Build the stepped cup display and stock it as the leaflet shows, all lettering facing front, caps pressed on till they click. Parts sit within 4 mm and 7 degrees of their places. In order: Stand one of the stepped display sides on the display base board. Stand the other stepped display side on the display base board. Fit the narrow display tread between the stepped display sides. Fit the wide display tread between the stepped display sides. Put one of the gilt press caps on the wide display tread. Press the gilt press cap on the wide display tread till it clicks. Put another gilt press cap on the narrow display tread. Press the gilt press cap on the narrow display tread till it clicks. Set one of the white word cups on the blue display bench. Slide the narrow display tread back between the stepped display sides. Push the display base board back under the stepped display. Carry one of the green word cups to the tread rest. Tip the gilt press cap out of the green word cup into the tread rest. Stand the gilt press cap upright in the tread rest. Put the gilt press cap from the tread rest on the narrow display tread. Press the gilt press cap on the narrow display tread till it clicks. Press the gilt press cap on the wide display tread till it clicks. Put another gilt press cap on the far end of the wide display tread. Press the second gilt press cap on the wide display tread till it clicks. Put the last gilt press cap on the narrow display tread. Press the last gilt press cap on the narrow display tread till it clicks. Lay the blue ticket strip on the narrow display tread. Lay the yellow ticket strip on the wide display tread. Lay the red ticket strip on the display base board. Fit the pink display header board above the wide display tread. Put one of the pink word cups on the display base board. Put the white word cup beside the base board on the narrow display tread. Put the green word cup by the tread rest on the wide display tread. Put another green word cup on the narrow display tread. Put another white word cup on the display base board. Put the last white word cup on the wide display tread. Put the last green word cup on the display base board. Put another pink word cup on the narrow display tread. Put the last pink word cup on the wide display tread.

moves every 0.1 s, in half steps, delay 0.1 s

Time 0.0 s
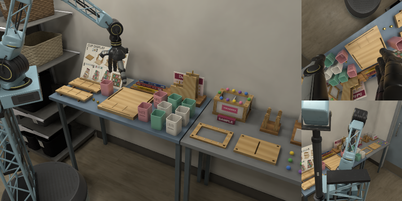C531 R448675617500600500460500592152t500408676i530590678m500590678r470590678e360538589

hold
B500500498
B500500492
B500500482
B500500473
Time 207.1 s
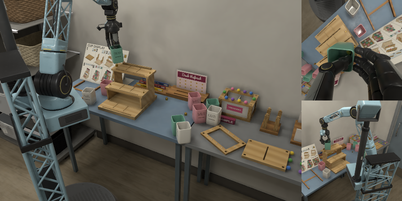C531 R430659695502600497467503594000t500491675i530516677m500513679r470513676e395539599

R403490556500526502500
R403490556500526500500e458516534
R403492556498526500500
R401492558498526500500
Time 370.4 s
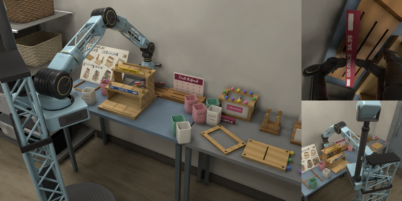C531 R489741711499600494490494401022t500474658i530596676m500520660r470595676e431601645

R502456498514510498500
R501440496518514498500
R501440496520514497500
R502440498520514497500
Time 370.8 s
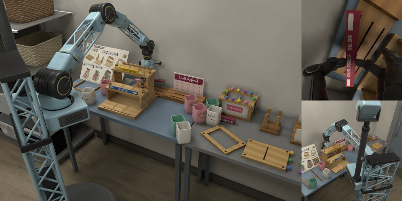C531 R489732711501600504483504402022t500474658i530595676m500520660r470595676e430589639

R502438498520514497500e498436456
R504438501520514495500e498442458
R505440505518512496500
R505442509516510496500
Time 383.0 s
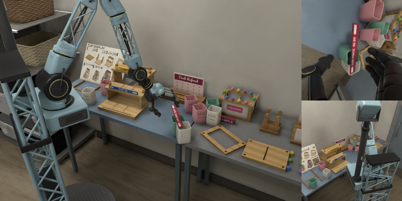C531 R517713580557582508581442510092t500435676i530553678m500551678r470555678e439548584

R497506505501500490500t500510500i500488500m500488500r500488500
R499508504501500490500t500510500i500488500m500488500r500488500
R499508504503502490500t500510500i500488500m500488500r500488500
R497508505503502490500t500510500i500488500m500488500r500488500
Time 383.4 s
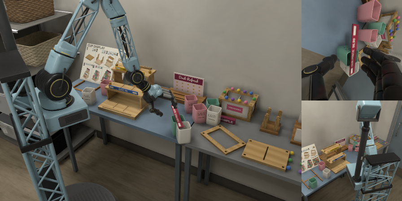C531 R517714581563577509577437510067t500446677i530539678m500537678r470541678e440551589

R497506505501500490500t500511500i500488500m500494500r500488500
R499506504501498490500t500511500i500494500m500494500r500494500
R499508504501500490500t500512500i500495500r500494500
R499508504501500490500t500512500
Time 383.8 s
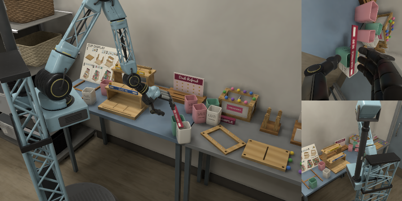C531 R517715582568572509572431509046t500458677i530527678m500527678r470529678e442554594

R497508505501500490500t500513500
R497508505501500490500t500505498i500498499m500498499r500496499
R499506504503500490500t500510496i500494498m500495498r500493498
R499506506503500490500t500503500i500501500m500501500r500499500
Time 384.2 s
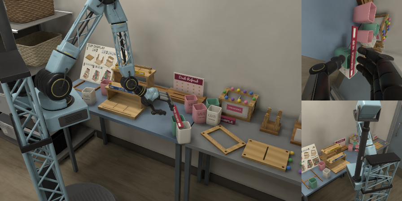C531 R516717583574567510566425508030t500470675i530524678m500524678r470524678e444560601

R499508504501500490500t500505500i500499500m500499500r500499500
R497508505501500490500t500508498i500498499m500498499r500498499
R497506505501500490500t500500501i500502500m500502500r500502500
R499506504501500490500t500498501
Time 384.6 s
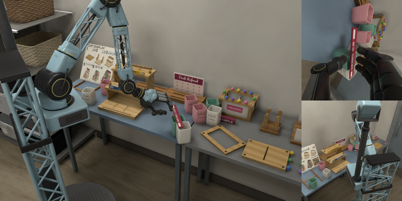C531 R516718584578562510561421508023t500476674i530522677m500522677r470522677e446564605

R499508504501500490500i500503501m500503501
R499508504503500490500
R499508504503500490500
R499508504501500490500
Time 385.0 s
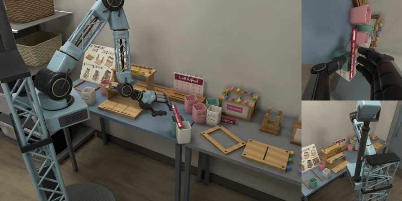C531 R516719585582556511556417507029t500473676i530525678m500526678r470525678e448570610

R499508506500500488500
R499508504502500488500
R499508504502500488500
R498508502500500488500
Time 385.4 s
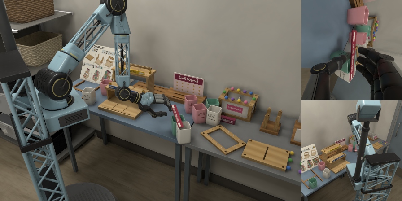C531 R516721586586549511549413506029t500473676i530525678m500526678r470525678e451577615

R499508504501500490500
R503510504501500494500
R505510503
R504512501
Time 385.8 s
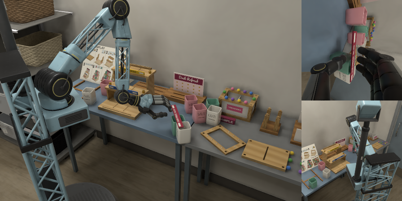C531 R516723587589544511544410506029t500473676i530525678m500526678r470525678e453584620

R504512501
R506512499
R506510499
R504508501
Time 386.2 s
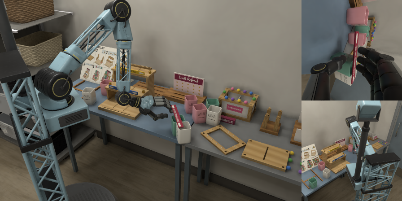C531 R517725587589544511544410506029t500473676i530525678m500526678r470525678e454587620

R502506502
hold
hold
hold
R510500501
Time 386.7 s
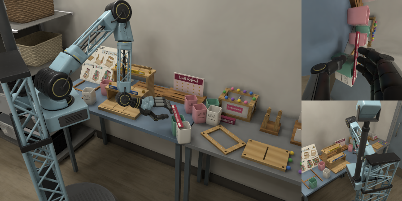C531 R518726587589544511544410506029t500473676i530525678m500526678r470525678e455588621

R522502501
R529504502
R529506502
R527504502e504508501
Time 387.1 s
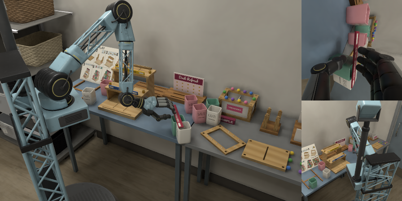C531 R522727588589544511544410505029t500473676i530525678m500526678r470525678e456588620

R520504501e502506502
R512502502
hold
hold
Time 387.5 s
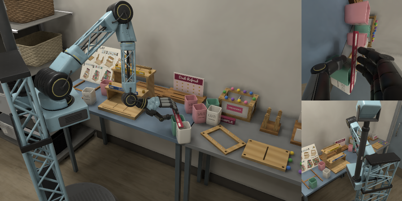C531 R526727588589544511544410506029t500473676i530525678m500526678r470525678e457589620

hold
Rt500503500i500497500m500497500r500497500
Rt500505500i500495500m500496500r500496500
Rm500496500
Rt500505500i500495500m500496500r500496500
Rt500505500i500495500m500496500r500496500
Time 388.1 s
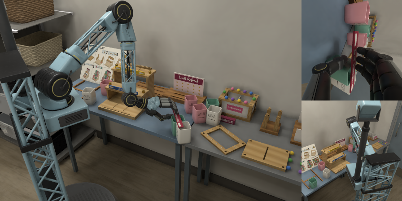C531 R526727588589544511544410506022t500476676i530522678m500522678r470522678e457589619

Rt500505500i500495500m500496500r500496500
Rt500505500i500495500m500496500r500496500
Rt500505500i500495500m500496500r500496500
Rt500505500i500495500m500496500r500501500
